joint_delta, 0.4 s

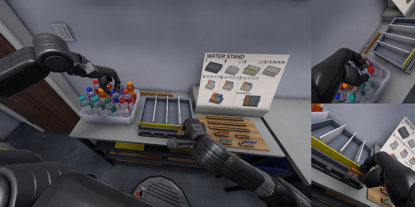R joints 40 25 -64 138 3 -100 61, 366 -24 117, 22 9 -97, 95 20 24, 0, tips 15 39 124, 24 54 125, 6 54 125, -10 43 56, -22 42 51. L joints 111 88 -86 131 86 -75 33, 370 323 281, 0 0 -100, -98 20 0, 15, tips 15 -32 125, 24 -62 125, 7 -62 126, -10 -40 66, -21 -39 59. Torso joints 278. Base. Head 19 45. Camera 93 28 586, 63 23 -74, 32 -95 -2

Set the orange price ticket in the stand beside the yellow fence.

R510317395400380437534500t501512496i499495498m500495497r500500500l501500500 L500499500500500500501499t500499500m500500500l499500500 B500500500
